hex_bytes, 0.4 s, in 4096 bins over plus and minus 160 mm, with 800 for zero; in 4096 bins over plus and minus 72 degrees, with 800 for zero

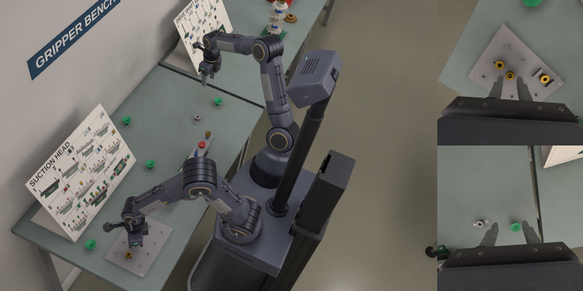R 121 1438 1533, 1 100 0, 57 -1 82, 52. L -117 1522 762, 0 100 0, -17 0 98, 29. Base. Camera 1571, 9 77 63, 99 -12 0

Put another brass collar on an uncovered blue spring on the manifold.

8008008008008008008658027FB942800800800BBF800800800
